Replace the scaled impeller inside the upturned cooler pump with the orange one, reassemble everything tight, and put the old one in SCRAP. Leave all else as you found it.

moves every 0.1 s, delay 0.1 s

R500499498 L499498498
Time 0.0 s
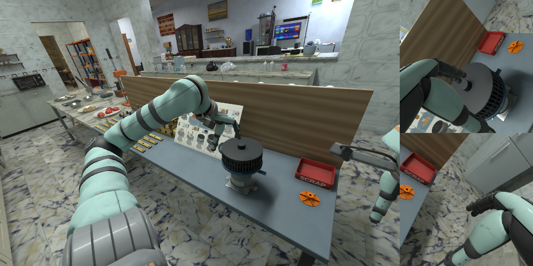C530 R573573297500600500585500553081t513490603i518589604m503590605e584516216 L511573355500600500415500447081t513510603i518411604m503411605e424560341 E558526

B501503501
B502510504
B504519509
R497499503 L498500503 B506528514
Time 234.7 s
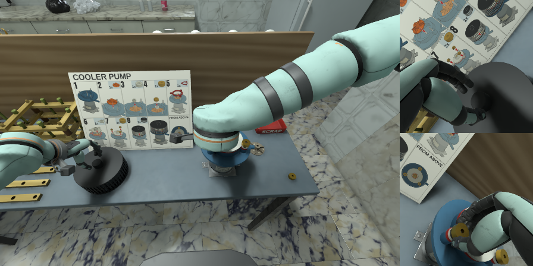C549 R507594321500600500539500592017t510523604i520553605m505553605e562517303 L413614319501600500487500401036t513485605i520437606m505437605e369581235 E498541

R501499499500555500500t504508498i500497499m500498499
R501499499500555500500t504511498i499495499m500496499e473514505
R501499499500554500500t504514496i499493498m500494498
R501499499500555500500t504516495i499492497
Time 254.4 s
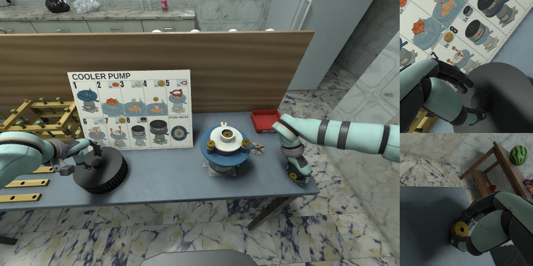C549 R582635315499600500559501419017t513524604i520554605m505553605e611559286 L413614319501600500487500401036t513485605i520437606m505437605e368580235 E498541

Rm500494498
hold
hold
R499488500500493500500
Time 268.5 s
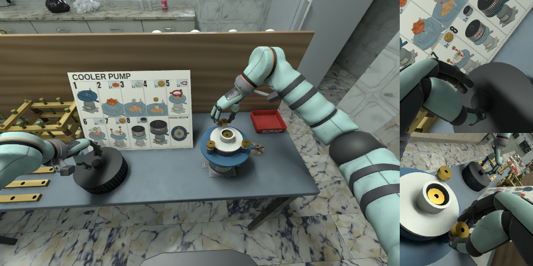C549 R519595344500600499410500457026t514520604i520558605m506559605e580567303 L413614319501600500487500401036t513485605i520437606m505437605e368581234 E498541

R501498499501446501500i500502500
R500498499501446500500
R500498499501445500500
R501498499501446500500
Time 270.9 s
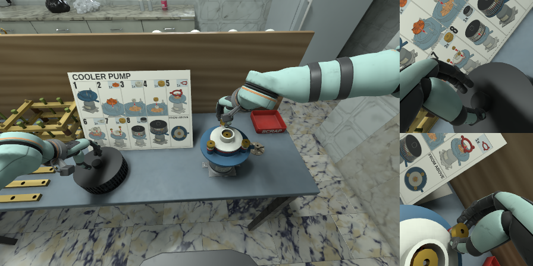C549 R519594344500600501454499589020t514522605i520554605m506554606e595526295 L413614319501600500487500401036t513485605i520437606m505437605e368581235 E498541

Rt500518494i499492497m499492496
Rt502529488i498487495m499487493
Rt502531486i498486494m499486493
Ri498486495m500485494
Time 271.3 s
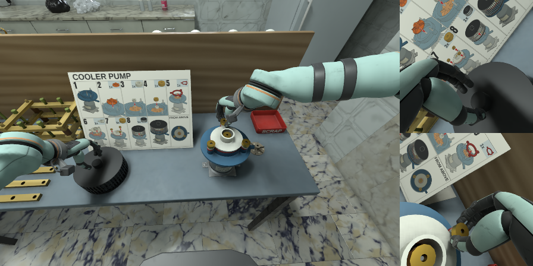C549 R519594344499600501453499588016t514525604i520552605m505553604e595527295 L413614319501600500487500401036t513485605i520437606m505437605e369581235 E498541

R501498500500506500500
R501498500500517500500t501529487
R501499500499531500500t500525490i497489496m498487494
R501499500499545500500t500520493i497492498m498489496
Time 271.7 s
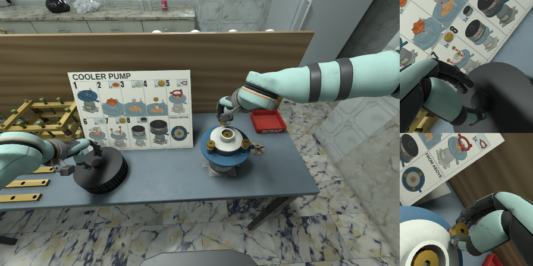C549 R519594344499600500487500599016t513524604i521552605m506553605e591525297 L413614319501600500487500401036t513485605i520437606m505437605e369581235 E498541

R501499500500552500500t501515496i498495499m498492497
R501499500500554499500t500511497i499496499m499493498
R501499500500554499500t501509498i499498499m499495498
R501499499500554500500t501507498i500499499m500497498
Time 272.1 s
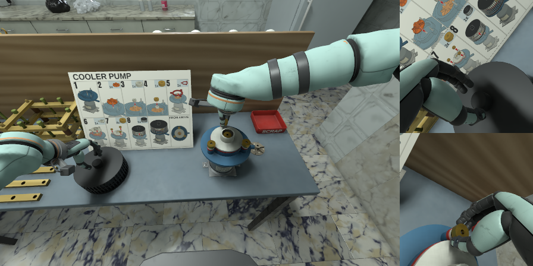C549 R519594344500600500556500583017t512523604i520552605m505553605e572522303 L413614319501600500487500401036t513485605i520437606m505437605e369581235 E498541

R502500498500554500500m500497499
R501499499500554500500t502512497i500497499m500495498
R501499499499554500500t502518494i499494498m500491497e467515506
R501499499499554500500t504526490i498489497m499486494
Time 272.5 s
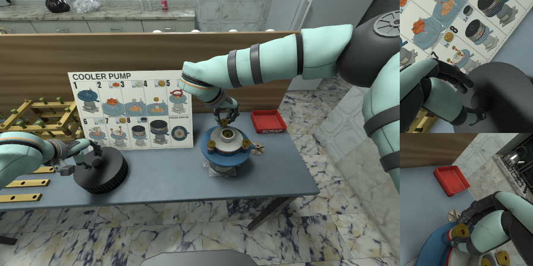C549 R519594344499600500600501503016t512524604i520552605m506554605e557526306 L413614319501600500487500401036t513485605i520437606m505437605e369581235 E498541

R501499498500553500500
R501499498500553500500i498489496
R501499498500554500500t503523491i498489496
R501499499500553500500t502520493i498491497m500488496
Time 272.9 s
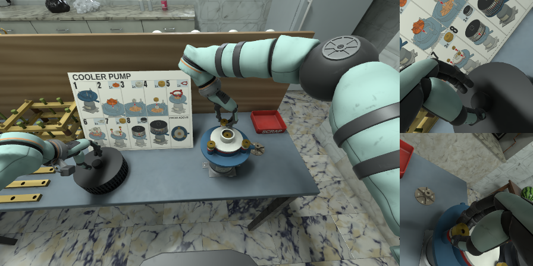C549 R519594344500600500577500436015t513525604i520552605m505554605e549533307 L413614319501600500487500401036t513485605i520437606m505437605e369581235 E498541

R500499499500553501500t501517494i498492497m500490496e506526505
R500500499500553501500t501514496i498493498m500491497
R501500499500553501500t500511497i499493498m500492497
R500500499500553500500t499510497i499494498
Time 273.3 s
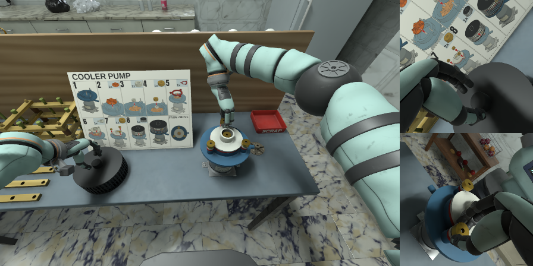C549 R519594344500600500505500400017t514525604i520553605m505554606e556544309 L413614319501600500487500401036t513485605i520437606m505437605e368580235 E498541

R500500499500553500500t499509497
R500500499501553501500t499510497
R500500500501554501500t499515496i498494499m500492497e542548486
R501499500501555501500t500521493i498492498m500490496
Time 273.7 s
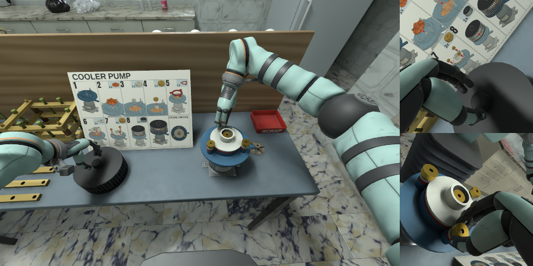C549 R518595343501600499430500429017t514523604i520552605m505553605e575561306 L413614319501600500487500401036t513485605i520437606m505437605e368580235 E498541

R501499501501555501500t500522492i498491497
R500500501501554501500t501521493e523543478
R501500501502554500500t501518494i499493497
R501499501502555500500t501517494i499494498m499491496
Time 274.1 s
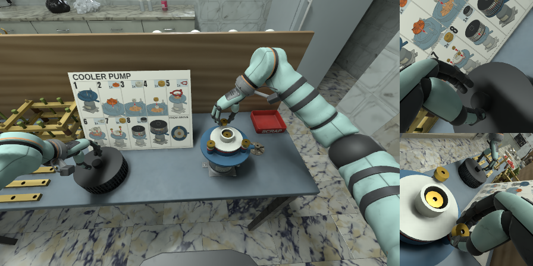C549 R519595344501600499400501504016t513524604i520552605m506553605e586579297 L413614319501600500487500401036t513485605i520437606m505437605e368581235 E498541

R501499501502549501500t501515495
R502499501502537501500i499495499m499492497e501516490
Rt500508498i499497499m500496498
R501499501502493500500t499500500i500499500m501500500
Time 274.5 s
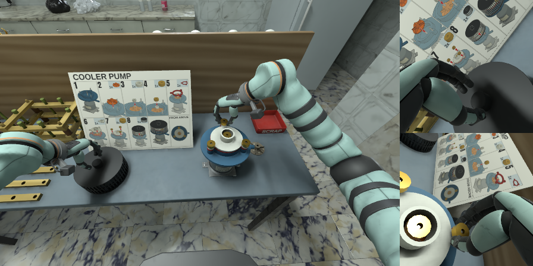C549 R519595344499600499416500555017t513524604i520552605m506554605e588586292 L413614319501600500487500401036t513485605i520437606m505437605e369581235 E498541

R501499501502471500500t500499500i500501500m500501500
R502499500502456500500t500499500m500502500
R502498500502448500500t499498500i500502500m500502500
R501497500502445500500t499498500i500502500m500503500
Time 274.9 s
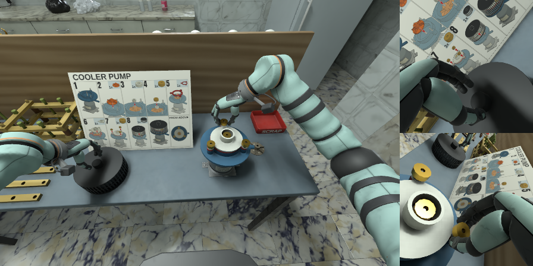C549 R519595344500600499400500499022t513521604i520555605m506556605e586578297 L413614319501600500487500401036t513485605i520437606m505437605e368581235 E498541

R501497499501446500500t499495500i500506499m500507500e477462523
R501497499501446500500t500497500i500506499m500505500
R500498499501446501500i500505500
R500498500501447501500i500502501
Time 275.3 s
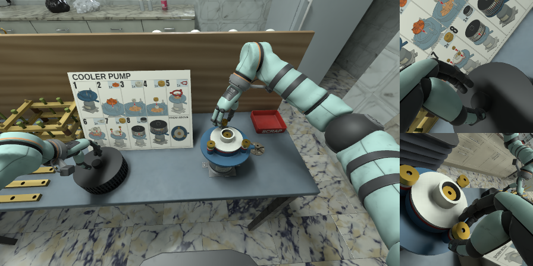C549 R519595343500600499434499425031t513518604i520561605m506561605e575560306 L413614319501600500487500401036t513485605i520437606m505437605e368580234 E498541

R501498500501447500500
R501498499501446500500
R501498498502446500500
R501498498502446500500
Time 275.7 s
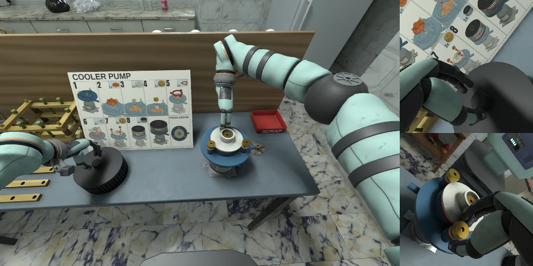C549 R519595344499600500519501402030t513518604i520562606m506560605e556543309 L413614318501600500487500401036t513485605i520437606m505437605e369580234 E498541

R502499498501446499500
R503500498501446499500m500502500
R502500498500446500500e495484497
R502499499500446500500
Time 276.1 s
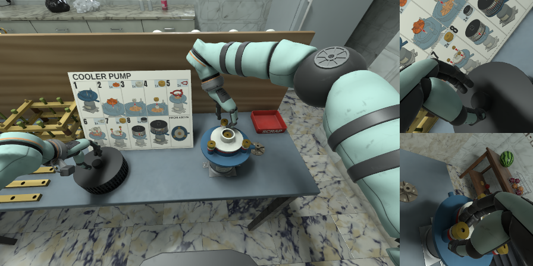C549 R519594344499600500579501439031t513518604i520562606m506561605e550533307 L413614318501600500487500401036t513485605i520437606m505437605e369580235 E498541

R501499499501446500500t500505500i500494500m500495500
R501498499501447500500
R500499498500454500500i500493499
R500499498500465500500t500504500m500495500
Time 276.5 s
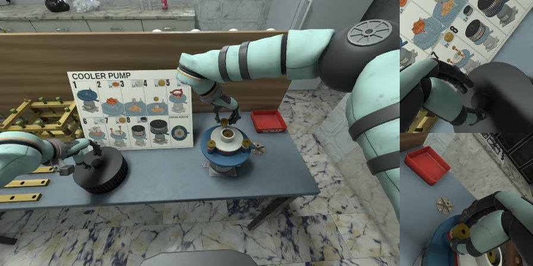C549 R519594344500600500599500514022t513522604i520556606m506557605e556525306 L413614318501600500487500401036t513485605i520437606m505437605e369580235 E498541

R501498499500477500500t500504500i500497500e511497499
Rt500505499i499497500m500498499
R501499499t501517494i498491497m499493496
Rt503528488i498486495m499488494
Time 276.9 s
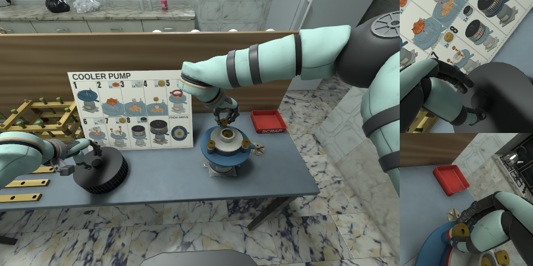C549 R519595344500600500594500534017t513524604i520553605m505555605e559524305 L413614319501600500487500401036t513485605i520437606m505437605e369580235 E498541

R501499499501500500500i498487495
Rt502529487i498485494m499485494
hold
Rt502527488i497486495m500486494
R502498499500502500500t501522491i497489496m501489495
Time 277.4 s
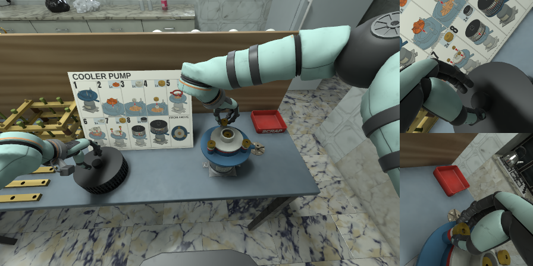C549 R519595344500600501594500534015t514525604i521552605m504554605e559524305 L413614319501600500487500401036t513485605i520437606m505437605e369580235 E498541

R502498499500512500500t500519493i498491497m500491497
R501498499500524501500t500517494i499492497m500492497
R501499499500537501500t500515495i499493498m499493498
R502499498500548500500t501513496i499494498m500493497
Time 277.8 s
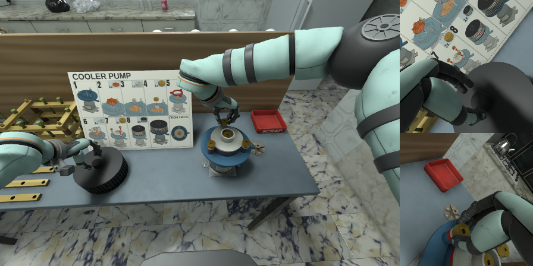C549 R519595344499600500600501508016t512525604i520552605m505555605e554527306 L413614319501600500487500401036t513485605i520437606m505437605e369580235 E498541

R501499498500552500500t501512496
R501499498500553500500e487523504
R501498498500553501500t502515495i498493498m500491497
R500499498500553501500t503521493i498490497m499489496
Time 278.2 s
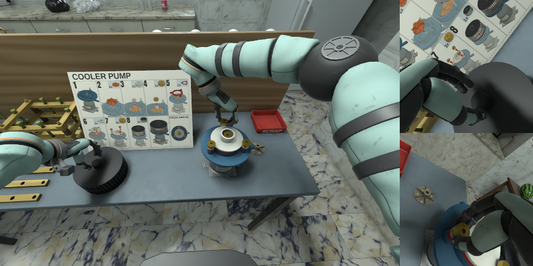C549 R519595344500600501575500434016t512525604i521552605m506555605e549535307 L413614319501600500487500401036t513485605i520437606m505437605e369580234 E498541

R500499498500553500500t503524491i498488496m499487495
R500499498500553500500i498487495m499486494
R500499498500553501500t501522491m499487494
R500499498500552501500t500520492i497489496m499488495e542536499
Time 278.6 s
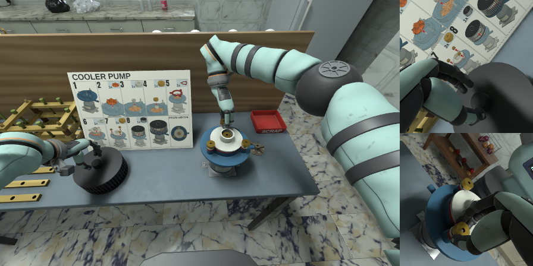C549 R519595344500600500502500400015t514526604i521553605m506555605e559546309 L413614319501600500487500401036t513485605i520437606m505437605e368580234 E498541

R500499499500552501500t500518494i497490497m499490496
R500499499501553501500t500517494i498491497m500491497
R499499500501554500500
R499499500501554501500t500516495i499492497m500492497e531546481
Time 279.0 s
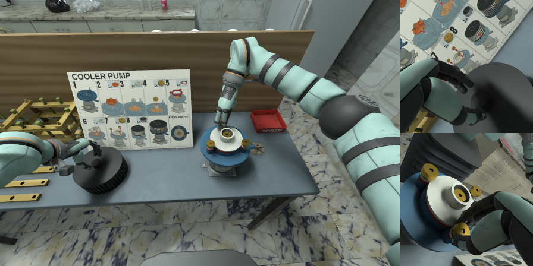C549 R519595343501600500429500430016t514525604i520552605m505554605e578563304 L413614319501600500487500401036t513485605i520437606m505437605e368580235 E498541

R500499500501554501500t499515495i498492498
R500499501501554501500t500515495i498493498m500493497
R500499501501553501500t500514496e513533480
R500499501501552501500
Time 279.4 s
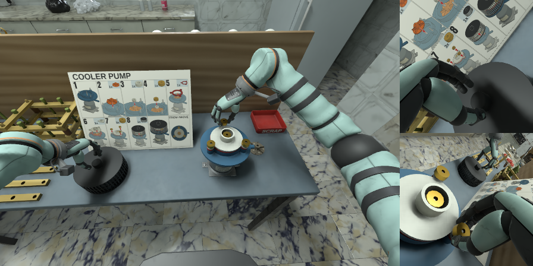C549 R519595344500600499400501505016t512525604i520552605m506555605e588581296 L413614319501600500487500401036t513485605i520437606m505437605e368580235 E498541

R500499502501543500500t502516495m499491497
R501498502502529500500t503512497i499495499m499493498
R502498502502506500500t502504499i500499499m500498499
R502499502501484500500t502500500i500501500m501501500
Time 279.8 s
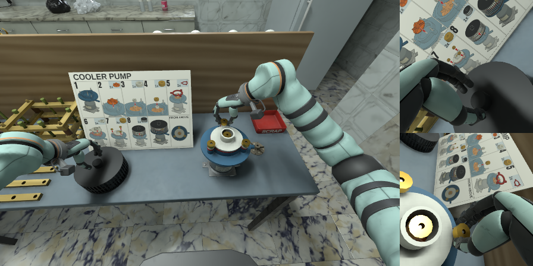C549 R519595344499600499417500555016t508524604i521551605m505555605e589585293 L413614319501600500487500401036t513485605i520437606m505437605e369581236 E498541

R502499502501467500500t502499500i499502500m501502500
R501499501502456500500t501498500i499502500m500502500
R500499500502452500500t500498500i499502500m500503500
R500498499502451500500t500495500i500506500m500505500e484472519
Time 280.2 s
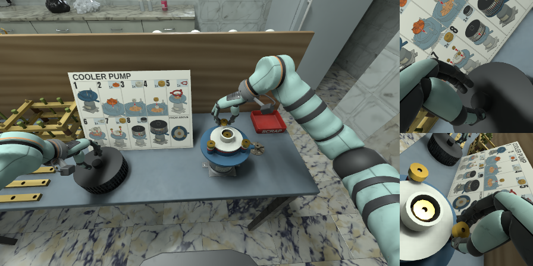C549 R519595344500600499400500506022t511522604i520555605m506558605e587577297 L413614319501600500487500401036t513485605i520437606m505437605e368581235 E498541

R500497499501452500500t501494500i500508500m500504500
R500497499501452500500t501496500i500507500
R501497498501452500500t501498500i500504500m499501500
R502498497501454500500
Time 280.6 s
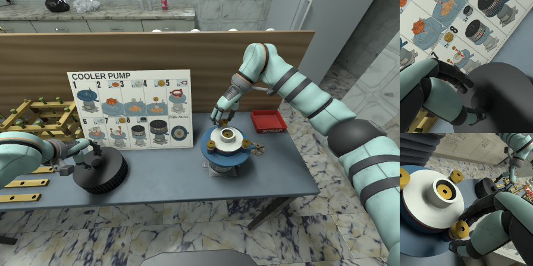C549 R519595344500600500422500437032t512517604i518562605m506562605e577561305 L413614318501600500487500401036t513485605i520437606m505437605e369580234 E498541

R503498495500463500500
R503498497501473500500i502501500
R501499499501485500500t501500500
Ri500499500
